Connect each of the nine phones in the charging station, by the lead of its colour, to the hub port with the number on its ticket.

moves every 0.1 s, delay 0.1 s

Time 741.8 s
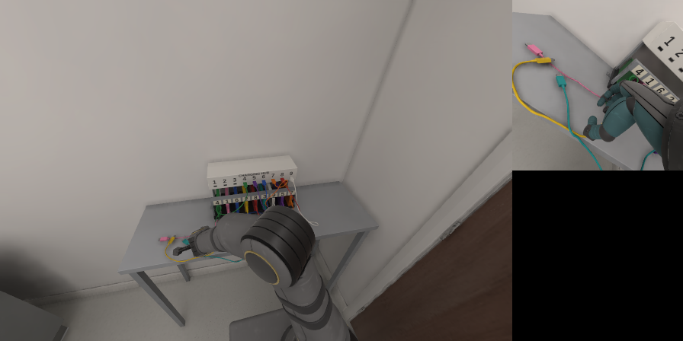C536 R448658345480598501495498600013t514521591i515558591m505536562e508560285

R476494507501520521500
R478495507501518519500
R483496506500514515500
R489497504500510510500
R495498502
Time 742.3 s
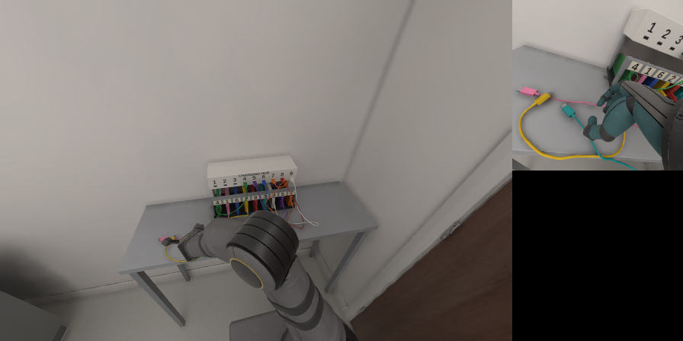C536 R437656348455589511522499598013t514521591i515558591m505536562e503562285

hold
hold
hold
hold
R497504502500504499500
R492510504499508498500
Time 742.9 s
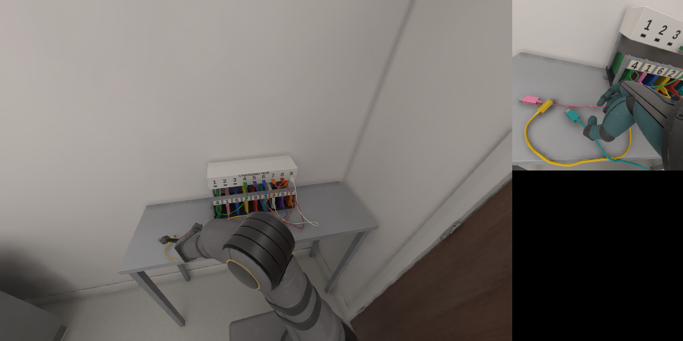C536 R436655348454588513526500597013t514521591i515558591m505536562e502563285

R485517505498513497500
R483520507498517496500
R482522506498518496500
R484522506498516496500
R489520504498511497500
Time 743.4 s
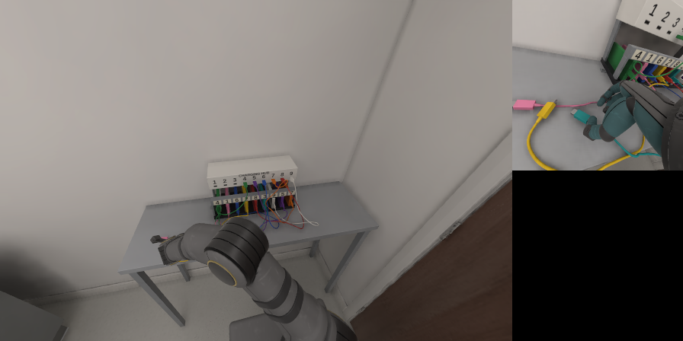C536 R429664351463591520548500588013t514521591i515558591m505536562e491573290

R495517502
R500513501
R501510500
R501507501
R500505501
